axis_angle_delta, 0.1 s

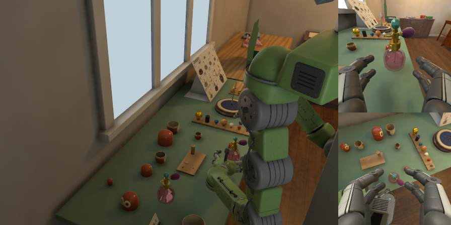R 411 -132 1089, 55 7 -83, 19 -98 4, 46, tips 19 -31 147, 18 31 147, -18 31 147, -18 -30 147. L 400 -78 881, 48 -83 -29, -86 -50 0, 92, tips 19 54 147, 18 -54 147, -18 -53 147, -18 53 146. Base. Camera -319 790 1766, 70 -50 -51, -57 -82 2

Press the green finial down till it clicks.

right position: 0.0 0.0 -0.1; rotation: -0.22 0.96 -0.18 0.1; gripper: 4.5; thumb: 0.0 0.1 0.0; index: 0.0 0.0 0.0; middle: 0.0 0.0 0.0; ring: 0.0 0.0 0.0
left position: -0.9 1.3 1.7; rotation: -0.92 -0.40 -0.01 0.1; gripper: 9.2; thumb: 0.0 0.1 0.0; index: 0.0 -0.1 0.0; middle: 0.0 -0.1 0.0; ring: 0.0 0.1 0.0
base: 0.0 0.0 0.0
